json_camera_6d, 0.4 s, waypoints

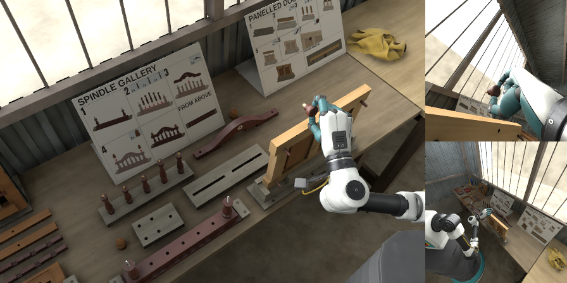R 245 -82 925, -20 -58 79, 1 -81 -59, 12, tips 19 28 107, 18 63 109, 7 45 63, -10 43 56, -22 42 51. Base. Camera 1051, 0 -58 -82
{"arm": {"position": [0.245, -0.082, 0.925], "rotation": [-0.980, 0.106, -0.169, 0.014, -0.807, -0.590], "gripper": 0.012, "thumb": [0.019, 0.028, 0.107], "index": [0.018, 0.063, 0.109], "middle": [0.007, 0.045, 0.063], "ring": [-0.010, 0.043, 0.056], "little": [-0.022, 0.042, 0.051]}, "base": [0.000, 0.000, 0.000]}

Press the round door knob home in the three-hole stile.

{"arm": {"position": [0.323, -0.035, 0.961], "rotation": [-0.955, 0.229, -0.186, 0.005, -0.617, -0.787], "gripper": 0.000, "thumb": [0.017, 0.039, 0.101], "index": [0.022, 0.046, 0.099], "middle": [0.007, 0.045, 0.063], "ring": [-0.010, 0.042, 0.056], "little": [-0.022, 0.042, 0.051]}, "base": [0.000, 0.000, 0.000]}
